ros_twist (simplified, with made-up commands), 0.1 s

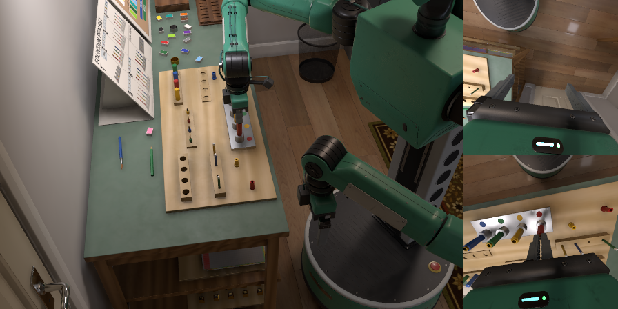R 429 -315 122, 0 -1 -100, 42 91 -1, 5. L 532 179 244, 0 0 -100, 42 91 0, 110. Base. Camera 1037 690 1230, -34 -59 -73, -85 53 -4

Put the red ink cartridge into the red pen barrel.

right_twist: {linear: {x: 0.000, y: 0.000, z: 0.000}, angular: {x: 0.00, y: 0.00, z: 0.00}}
right_gripper: {position: 0.017}
left_twist: {linear: {x: 0.000, y: 0.000, z: 0.000}, angular: {x: 0.00, y: 0.00, z: 0.00}}
left_gripper: {position: 0.110}
cmd_vel: {linear: {x: 0.000, y: 0.000}, angular: {z: 0.00}}
